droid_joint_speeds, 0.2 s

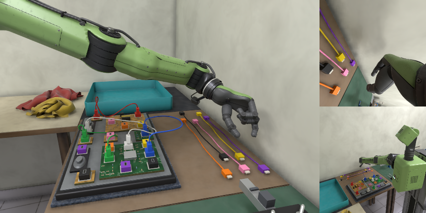R joints 10 64 33 -72 34, 140 -829 115, -80 -13 -59, 13 -99 4, 16, tips 15 25 125, 15 68 126, 6 43 74, -10 40 66. Torso joints 705. Base. Camera -386 -673 359, 94 12 -32, 12 -99 -1

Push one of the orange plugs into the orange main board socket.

[-0.17, -0.14, -0.06, 0.45, -0.04, 0.83, 0.000, 0.000, 0.000, 0.000, 0.000, 0.000, 0.000, 0.000, 0.000, 0.000, 0.000, 0.000, -0.014, 0.000, 0.000, 0.00]
